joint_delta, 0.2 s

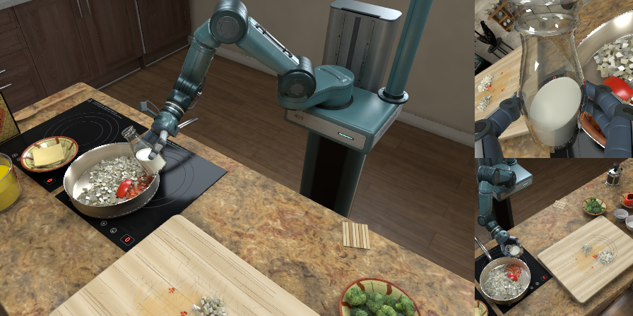R joints 19 37 41 115 102 57 -31, 563 -270 149, 89 13 -44, -11 -86 -49, 53, tips 0 -35 122, 10 32 123, -10 33 123. Torso joints 794. Camera 1023 397 816, -59 -46 -66, -61 79 0

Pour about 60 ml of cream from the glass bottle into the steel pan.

R490479498465540421589485t500527493i500477495m500476495
